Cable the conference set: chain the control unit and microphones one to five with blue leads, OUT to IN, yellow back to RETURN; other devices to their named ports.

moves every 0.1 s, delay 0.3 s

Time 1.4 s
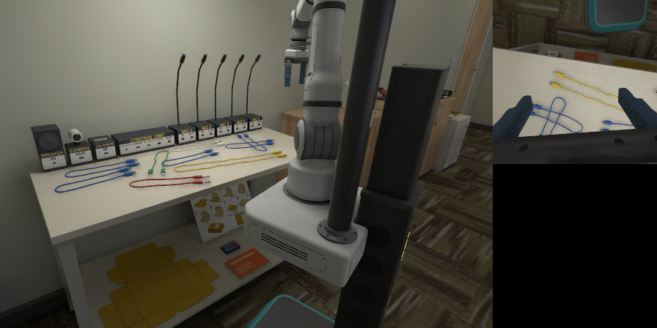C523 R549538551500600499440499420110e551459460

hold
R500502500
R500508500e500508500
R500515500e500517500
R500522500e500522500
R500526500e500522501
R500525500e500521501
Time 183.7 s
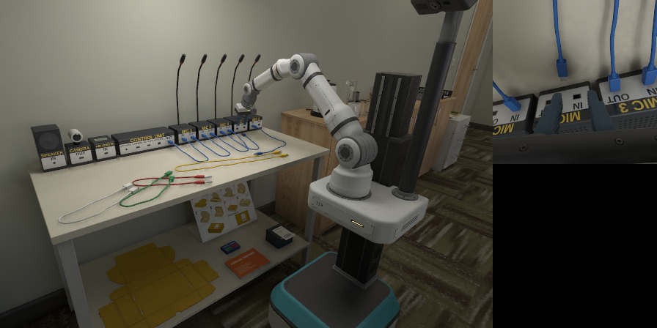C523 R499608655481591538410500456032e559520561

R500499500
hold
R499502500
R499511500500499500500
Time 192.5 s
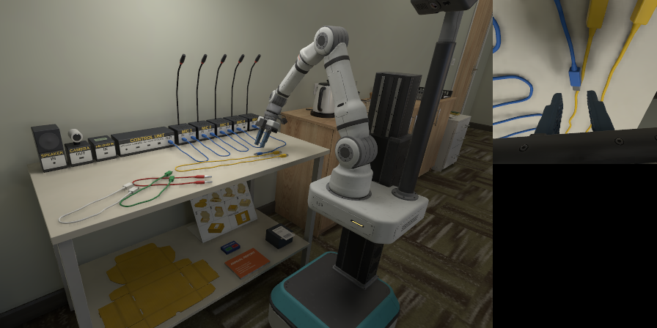C523 R519613578466591474560500420031e576496536

R501504499491499495500
R501507500489499495500
R501508499489499495500
R501512499492499496500
R500516499495500498500
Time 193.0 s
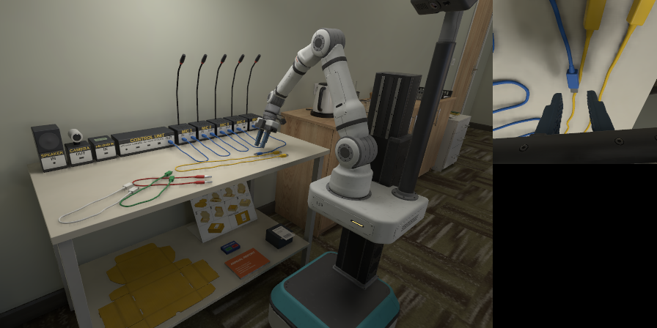C523 R519614578472589465561488421031e573499541

R500516500
R500514500
R500509500
hold
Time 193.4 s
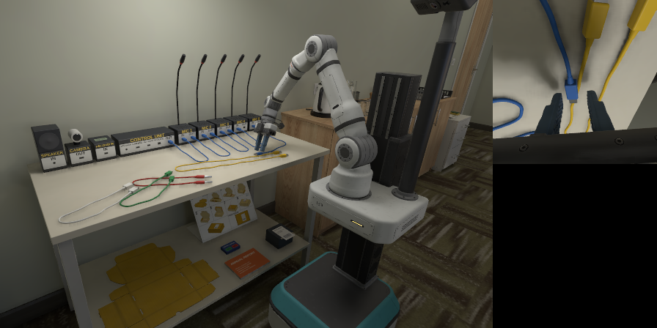C523 R519620578475587457560479423031e570503547

hold
hold
R500501500500500500470
hold
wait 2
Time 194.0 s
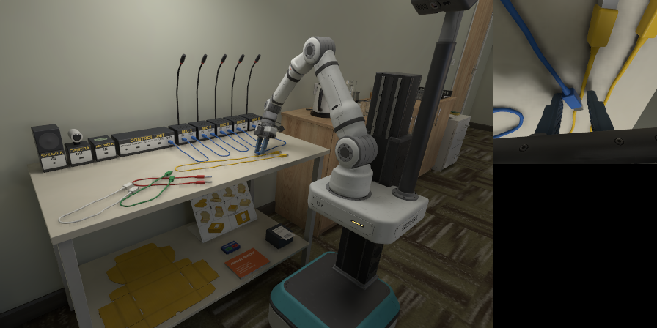C523 R519622578475587457560479423031e569504548

hold
hold
R500494500
R500482500
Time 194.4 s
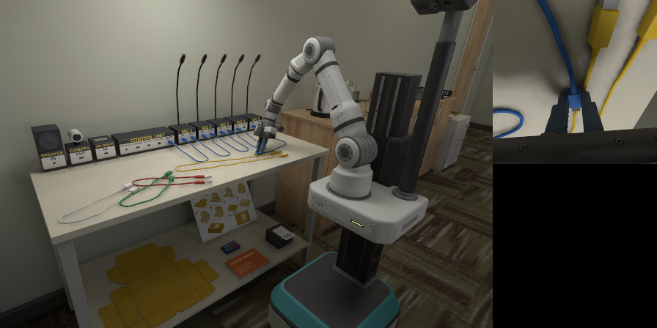C523 R519622578475587457560479423015e569504548

R500472507500504500500
R499467519501511500500
R498473533502518500500
R497487544503525501500
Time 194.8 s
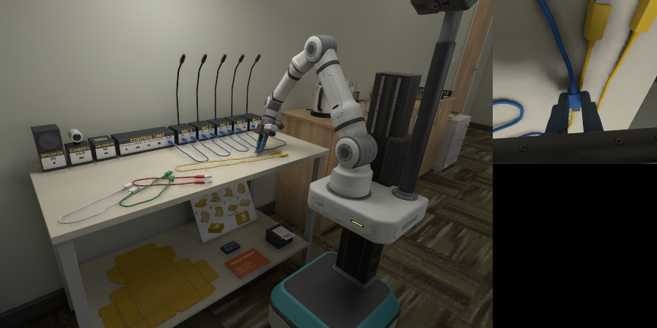C523 R519616579474587458559480422015e571502545

R496497551504529501500
R497500552505530500500
R497500552505530500500
R497501552505530500500
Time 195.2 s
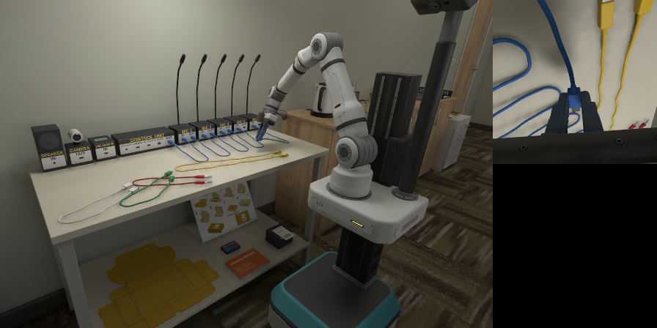C523 R518609596462588472529483406015e576501547

R496501552504529499500
R496500552504530498500
R496500553504530498500
R497501552504530498500
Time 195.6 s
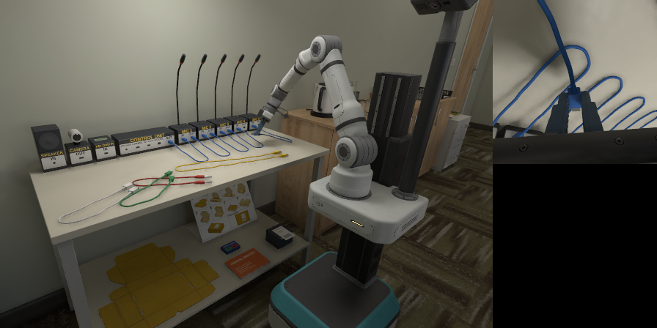C523 R515609621456590499480490403015e576504551

R496501552504529498500
R495502552504529497500
R493506547503525497500
R490512540502518498500
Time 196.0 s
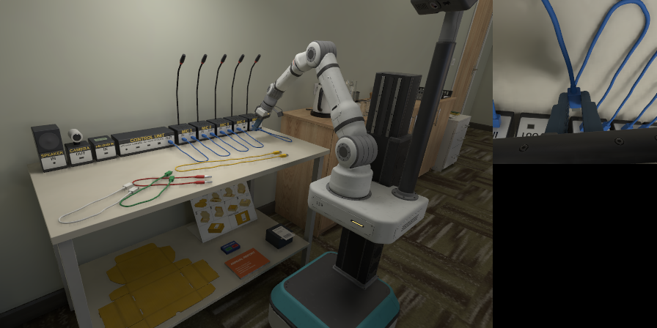C523 R514609641462591519445495417015e572509557

R489515531502510499500
R489515521501504499500
R492511511
R496505504
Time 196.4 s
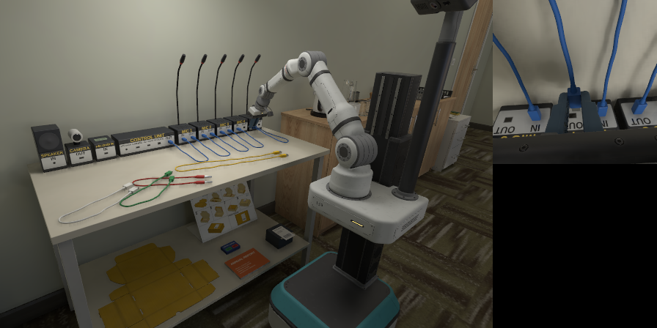C523 R509614659473591532424500436015e566520566

hold
hold
hold
R497500505501501500500
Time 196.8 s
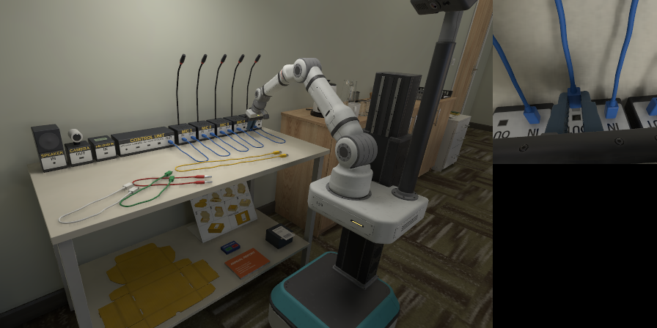C523 R508616661473591532423500436015e564524568

R494500509
R493500510
R493500508
R494499507
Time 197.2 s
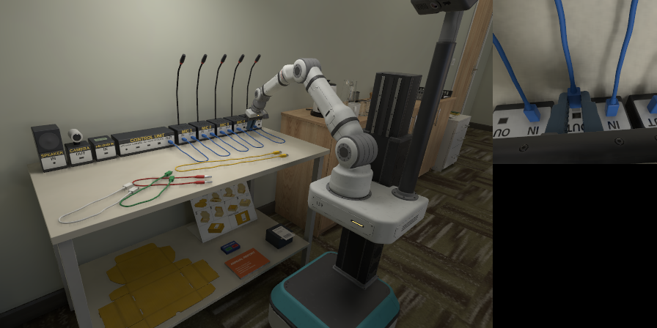C523 R506616663473591533423500436015e563525569

R495500506
hold
hold
hold
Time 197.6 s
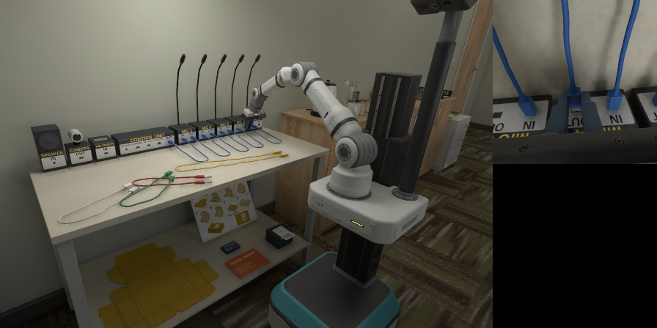C523 R504617666474591533423500436015e561529571

R497500504501500501500
R495500506
R494500507501500501500
R494500507502500502500
R493500509
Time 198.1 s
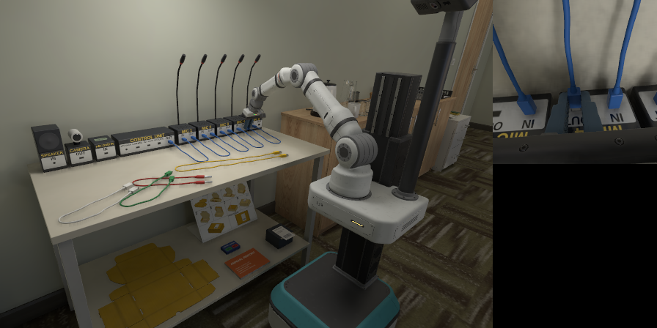C523 R503617667473591533423500436015e561530572

R493500508502500502500
R493500508503500502500
hold
hold
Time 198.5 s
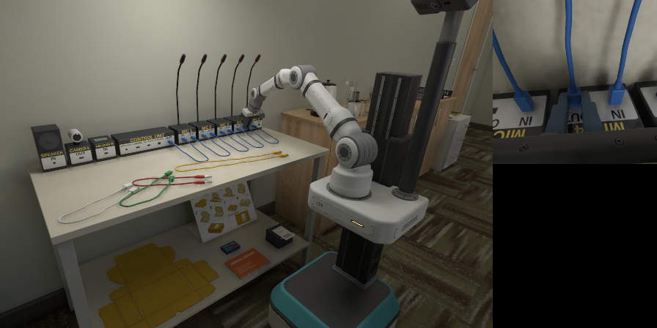C523 R502617668472590533423500436015e561532573

R495500506502500501500
R497499503501500501500
R499499501500500500500
R500499499
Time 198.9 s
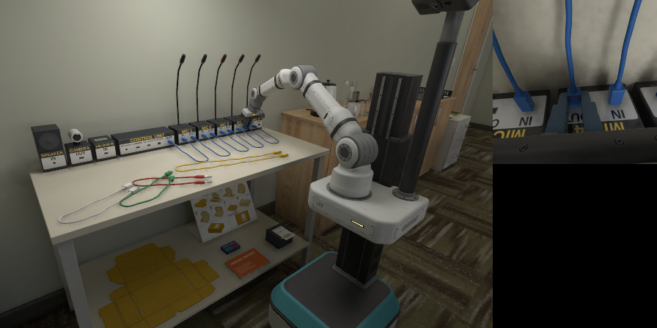C523 R502617668472590533423500436015e561532573

R501499499500500500500
hold
hold
R501499499499500499513
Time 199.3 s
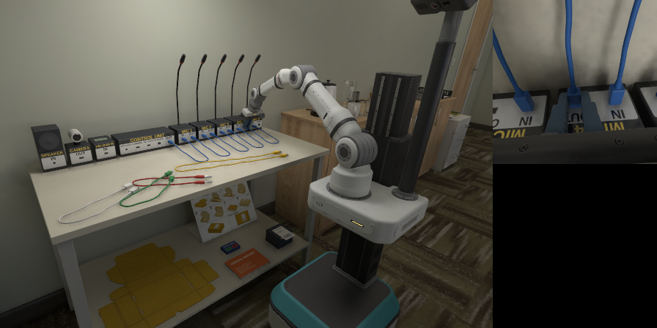C523 R502617668473590533423500436015e561531572

hold
hold
hold
hold
hold
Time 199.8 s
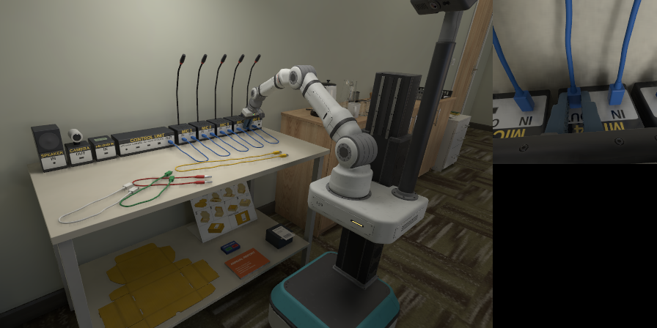C523 R502616668473591532423500436025e561531572

hold
hold
R503490494500501500504
R508480486499502499500
R515477473495507497500
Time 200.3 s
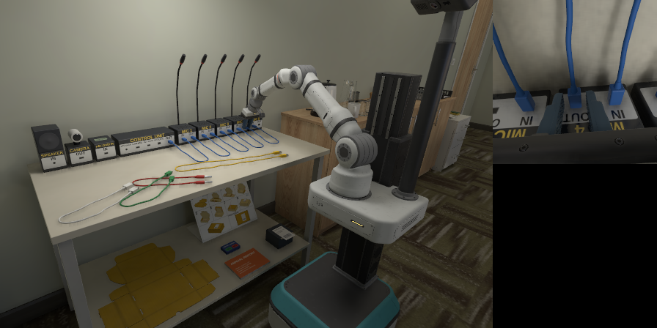C523 R503616668473591532423500436028e561531572

R520483461491514495500
R522490452490520494500
R523496449490524495500
R523501449491528497500
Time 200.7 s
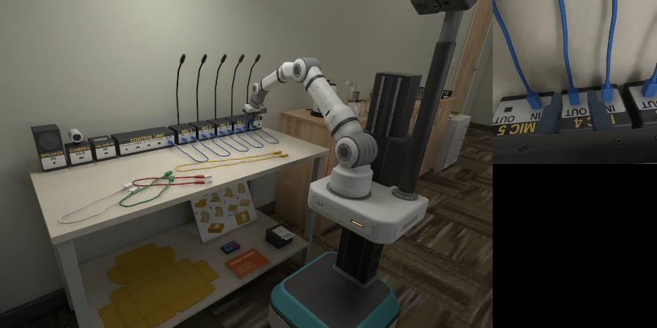C523 R510608655482594528414499448032e564520565

R523501450492530498500
R522500452495531499500
R520501454496532499500
R519501455498532500500
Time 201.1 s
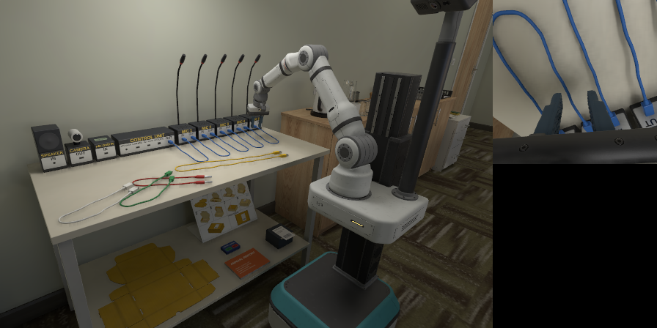C523 R520607634497598521401499487032e567509553

R519501457499531500500
R520500457500531500500
R520501456500532499500
R520500454501531498500
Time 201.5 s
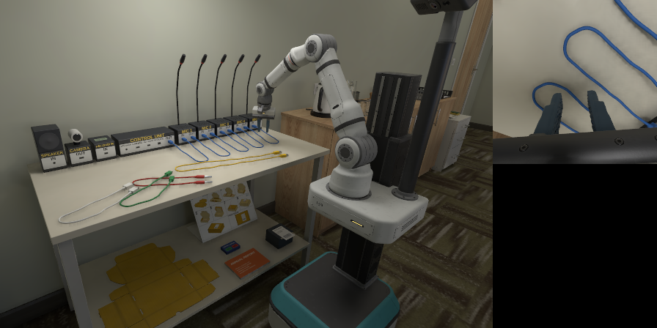C523 R529608615506598519406500533032e571500542

R521500452503530497500
R522500451505529495500
R522501451506526492500
R520507454506522490500
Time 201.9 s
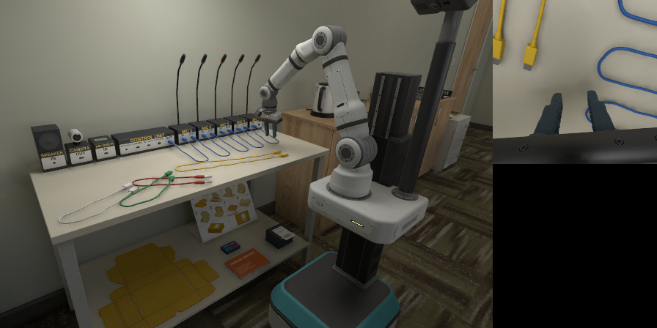C523 R537608598516597517426500568032e575494530

R518513459505518490500
R511518474503511493500
R505519488502505496500
R501513497
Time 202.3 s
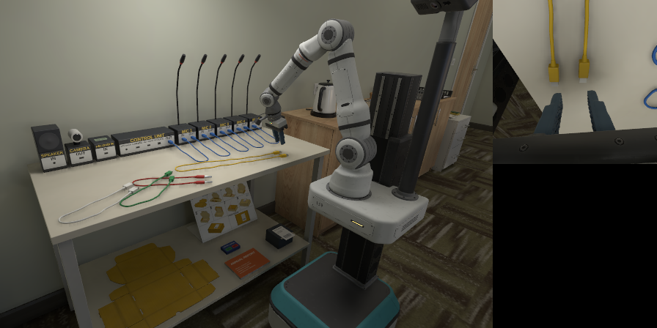C523 R547610578534592519453500588032e575491522

hold
hold
hold
R502508500499502500500
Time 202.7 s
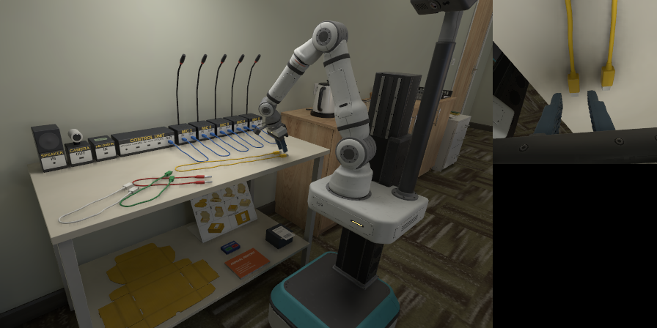C523 R548616575538590519456500590032e572493524

R504516500499503501500
R502518500
R501515499500501500500
R500509500
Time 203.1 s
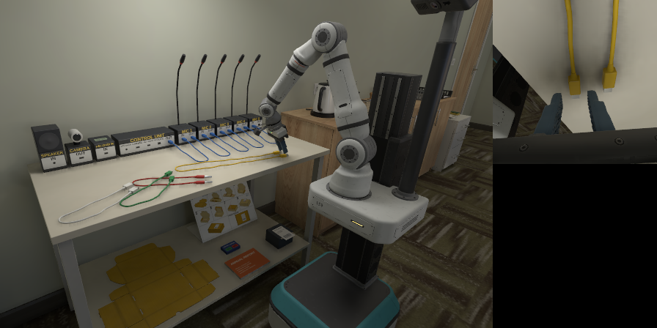C523 R549619575538591517459500591032e570494526

hold
hold
R500500500500500500468
hold
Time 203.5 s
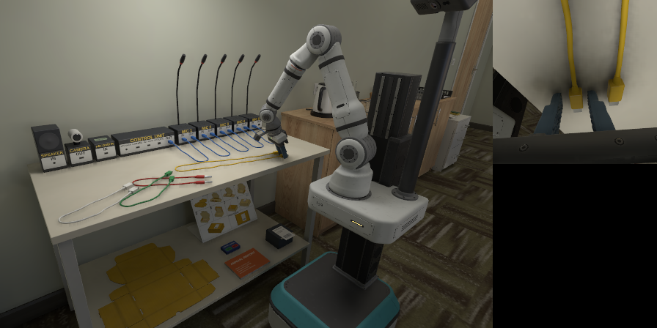C523 R549623575539591517459500591032e568495528

hold
hold
hold
hold
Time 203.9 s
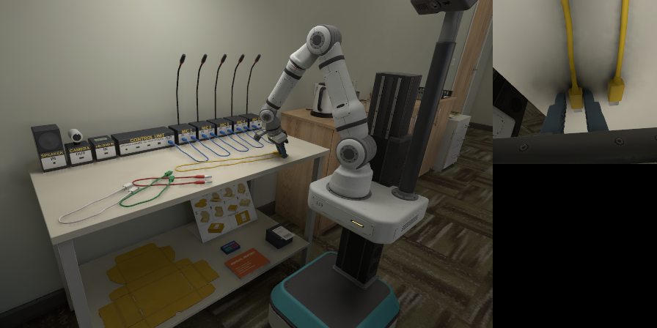C523 R549623575539591516460501591016e568495528

R500498500
R500487500
R500475502500498500500
R503468514500493502500
R507467527499487503500
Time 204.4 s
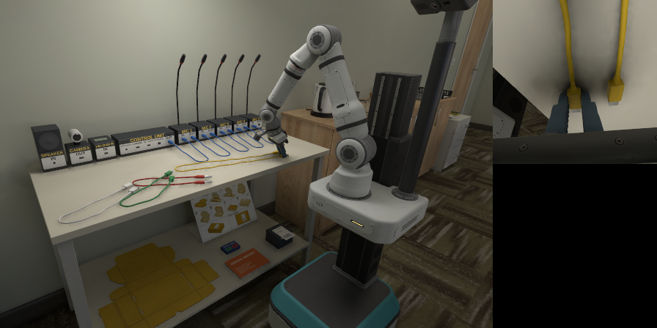C523 R549622575539591517459501591015e569494527

R511477540498480504500
R512489549497476504500
R512495553497474503500
R511496554497473503500
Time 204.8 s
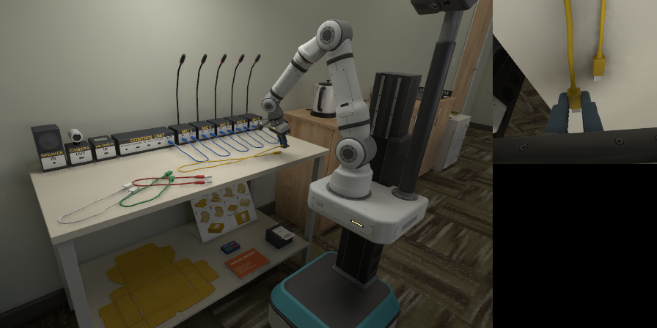C523 R551609586531593521443500582015e579490523

R509497553497472503500
R507498554497472502500
R504498554498472501500
R502498554498472501500
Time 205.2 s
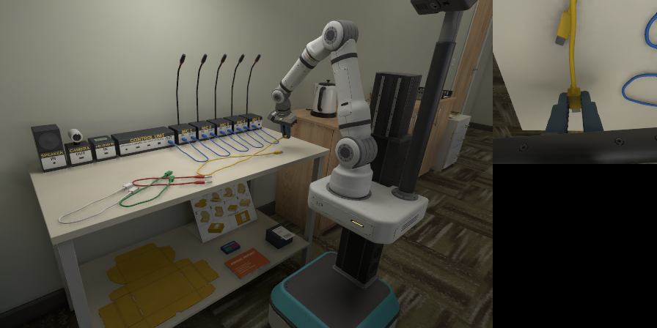C523 R555607606518595525419500558015e582492531

R498498554499471500500
R495499554500471500500
R489501553502471500500
R484502551504471500500
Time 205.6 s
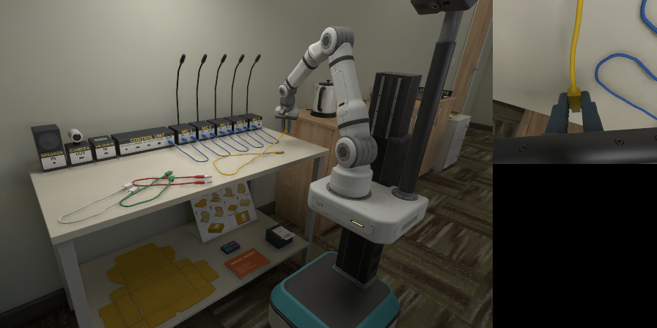C523 R556606629506597525402500521015e582498545

R477503549506471501500
R472505548508472502500
R470506547508473503500
R470507544507475503500
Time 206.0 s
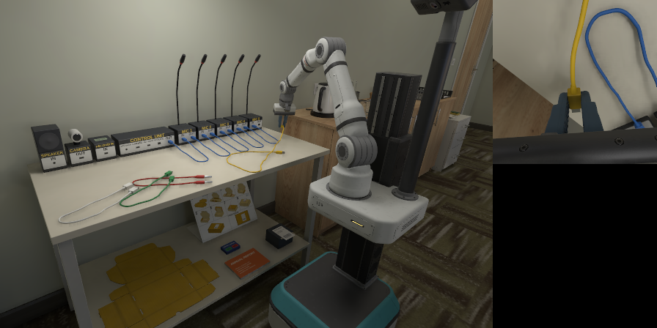C523 R548607654492595529404500473015e581508559

R473511538506481503500
R476516532504487502500
R481516523502493501500
R486514515
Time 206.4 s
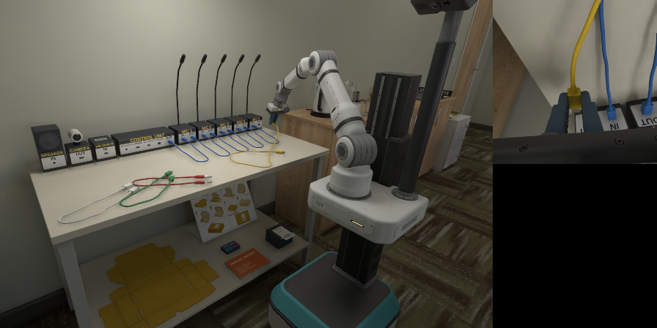C523 R536611673477592532419500442015e577522572

R493508507
hold
R500500500
hold
